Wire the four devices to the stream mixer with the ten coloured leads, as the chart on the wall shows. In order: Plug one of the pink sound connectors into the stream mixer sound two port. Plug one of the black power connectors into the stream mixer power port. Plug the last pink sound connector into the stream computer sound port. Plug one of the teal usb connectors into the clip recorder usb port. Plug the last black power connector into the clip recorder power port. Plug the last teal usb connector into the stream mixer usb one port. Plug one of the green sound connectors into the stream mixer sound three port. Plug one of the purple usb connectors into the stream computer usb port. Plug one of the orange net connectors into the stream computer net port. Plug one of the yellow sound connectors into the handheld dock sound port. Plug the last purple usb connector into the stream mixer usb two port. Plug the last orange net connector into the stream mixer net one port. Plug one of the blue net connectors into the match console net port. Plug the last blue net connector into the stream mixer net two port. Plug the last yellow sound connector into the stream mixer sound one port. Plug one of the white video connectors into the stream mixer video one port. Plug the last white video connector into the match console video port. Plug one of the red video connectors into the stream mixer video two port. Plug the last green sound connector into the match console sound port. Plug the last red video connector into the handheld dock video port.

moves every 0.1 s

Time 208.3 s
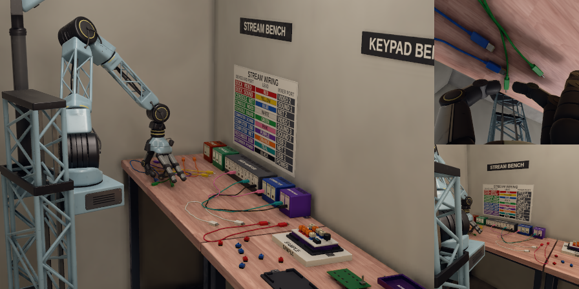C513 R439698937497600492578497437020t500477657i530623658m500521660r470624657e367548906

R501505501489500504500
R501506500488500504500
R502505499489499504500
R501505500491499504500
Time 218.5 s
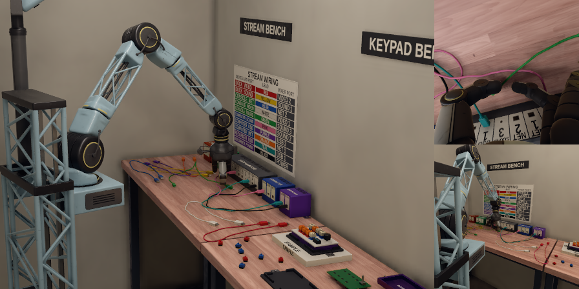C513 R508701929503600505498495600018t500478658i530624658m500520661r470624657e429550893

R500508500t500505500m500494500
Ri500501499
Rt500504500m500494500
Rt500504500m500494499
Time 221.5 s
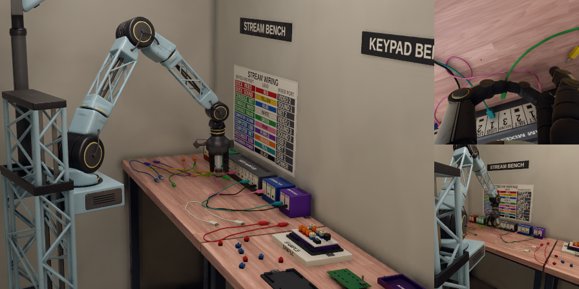C513 R503693927503600506504494600000t500488659i530594677m500506661r470594676e424544888

R467501482502519501500t500512492i500498501m500481487r500498501e477486492
R459501477503524501500t500514491i500501500m500478485r500501500e472483489
R456502475503526502500t500515490i500502499m500476483
R459509477502525501500t500517488m500474480r500502499
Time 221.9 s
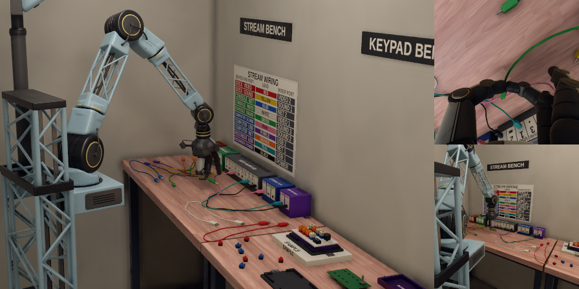C513 R488693918504600509535490593000t500488659i530593677m500506661r470593677e413537883

R465516481501521501500t500518487i500501499m500472478
R475521488501515501500
R486521494500509501500
R494519497r500501500
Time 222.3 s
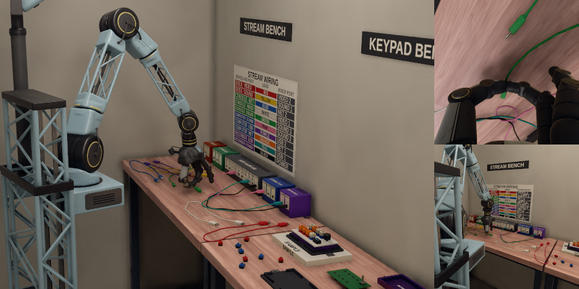C513 R477701913506599509556489582000t500488659i530594676m500506661r470594677e411537883

R498514500500501500500i500501500
R500507500t500512491i500508496m500481485r500508496
Rt500499497i500520489m500499494r500519490
Rt500490500i500522487m500513498r500522487
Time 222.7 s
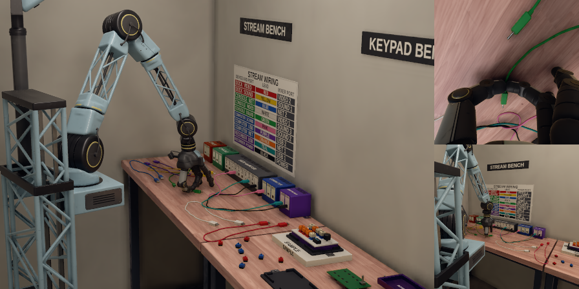C513 R476705913506599509557489582000t500488658i530602673m500507661r470603673e413538884

Rt500489499i500519487m500515499r500517488
Rt500489501i500514489
Rt500495500m500506501r500506495
Rm500501501r500506495
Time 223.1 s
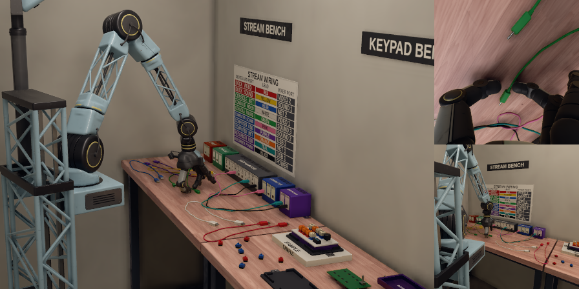C513 R476705913506599509557489582021t500477658i530623658m500521660r470615665e413538884

hold
Rr500505496
hold
Rr500505496
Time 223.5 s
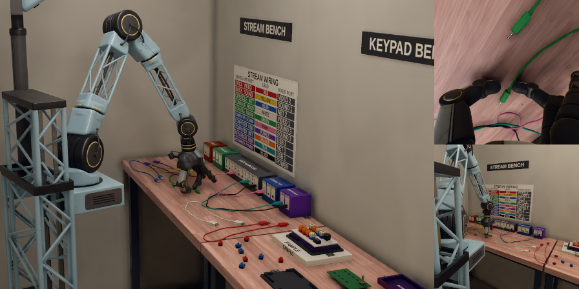C513 R476705913506599509557489582021t500477658i530625657m500521660r470620661e413538884

Rr500505495
R502496498499502501500
R504492496497504502500r500504496
R506487494495506503500
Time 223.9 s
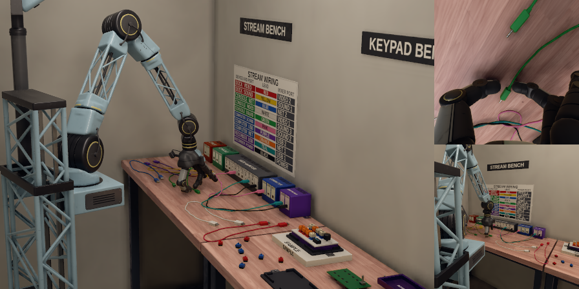C513 R477703912505600507559491580021t500477658i530625657m500521660r470620661e412538885

R507485493495507504500e487502510
R507486493496506504500
R505490495497505503500
R503495497r500505496
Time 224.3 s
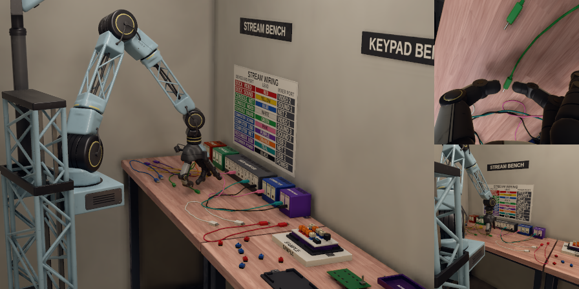C513 R479698909500600501566499575021t500477658i530625657m500521660r470621660e408539888

R501498500499501500500
R500500500r500503497
hold
hold
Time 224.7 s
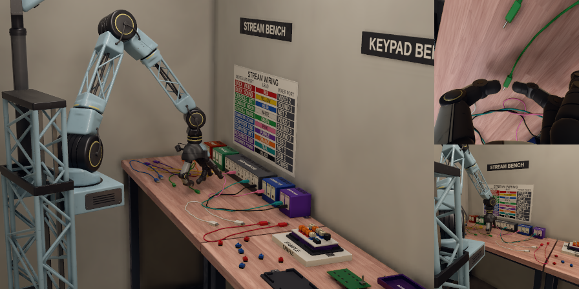C513 R480697909500600500567500574021t500477658i530625657m500521660r470624657e408539888

R500501501499502498500
R500502502498504497500
R500503502497507494500
R500504502496509492500
